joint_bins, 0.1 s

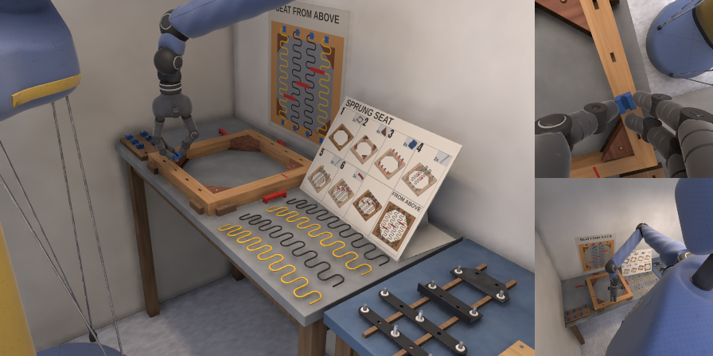R joints 82 38 -118 133 -68 -27 44, 447 -163 110, 1 1 -100, -73 68 0, 11, tips 0 -17 176, 15 20 178, -15 12 176. Torso joints 890. Base. Camera -541 -1128 696, 75 49 -45, 55 -84 0

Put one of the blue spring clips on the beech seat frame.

127 134 125 129 131 125 121 0 128 128 128 128 128 128 128 128 128 128 128 128 128
